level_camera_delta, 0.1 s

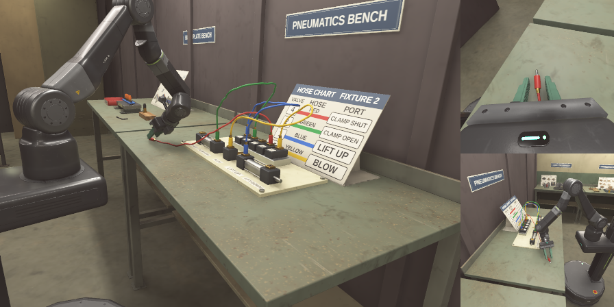R -325 327 1346, -61 64 46, 60 0 80, 32. Base. Camera 356, 1 29 96, 100 -3 0

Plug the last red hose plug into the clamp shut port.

R497510503500500500500 B500500500
